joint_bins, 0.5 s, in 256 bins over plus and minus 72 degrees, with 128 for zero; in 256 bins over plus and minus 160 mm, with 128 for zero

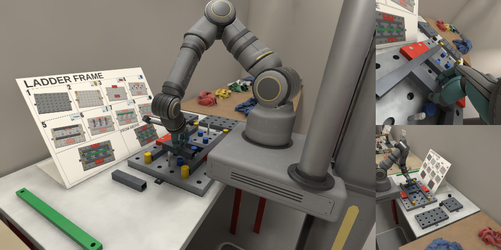R joints 14 44 55 129 113 -78 1, 325 83 48, 7 -2 -100, 0 -100 2, 19, tips 13 24 104, 19 56 105, 6 56 105. Torso joints 591. Base. Camera -10 613 388, 46 -81 -37, -86 -51 3

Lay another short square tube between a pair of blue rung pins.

127 133 125 123 129 127 122 15 128 128 128 128 128 128 128 128 128 128 128 128 128
